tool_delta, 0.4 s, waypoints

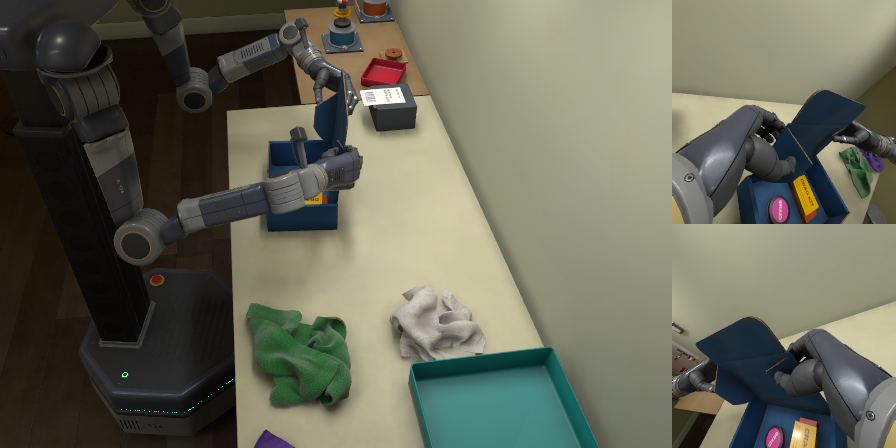R 12 842 1106, -4 34 94, 100 1 3, 3, tips 15 39 123, 20 57 125, 4 56 125, -12 56 121, -27 55 109. L -6 845 1282, -8 37 -92, -100 -1 8, 35, tips 14 -24 123, 21 -74 125, 4 -76 125, -12 -78 122, -27 -79 110. Base. Camera 1034, 0 69 72, 100 0 0

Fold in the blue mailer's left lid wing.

R501499501500500500497t503525488i499483493m501492496r500498499l500499499 L507493511500503500492t502495499i500504499m500500499r500508500l500507500 B500500500
